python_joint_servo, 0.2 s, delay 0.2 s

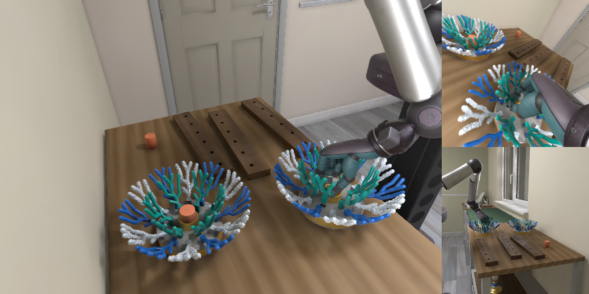R joints -6 58 44 112 87 -76 1, 464 179 75, 29 10 -95, 39 -92 2, 0, tips 15 35 124, 16 56 125, 6 45 63, -10 42 56, -22 42 51. Torso joints 733. Base. Camera 810 531 508, -25 -78 -57, -94 34 -6
arm.servo_j([-0.099, 1.017, 0.772, 1.953, 1.511, -1.318, 0.013])
arm.gripper.move(0.000)
arm.move_thumb(0.015, 0.035, 0.124)
arm.move_index(0.016, 0.056, 0.125)
arm.move_middle(0.006, 0.045, 0.063)
arm.move_ring(-0.010, 0.042, 0.056)
arm.move_little(-0.022, 0.042, 0.051)
torso.move(0.733)
base.move(0.000, 0.000, 0.000)

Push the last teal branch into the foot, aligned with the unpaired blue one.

arm.servo_j([-0.089, 1.028, 0.762, 1.961, 1.475, -1.289, 0.010])
arm.move_thumb(0.016, 0.049, 0.119)
arm.move_index(0.018, 0.043, 0.120)
arm.move_little(-0.021, 0.041, 0.051)
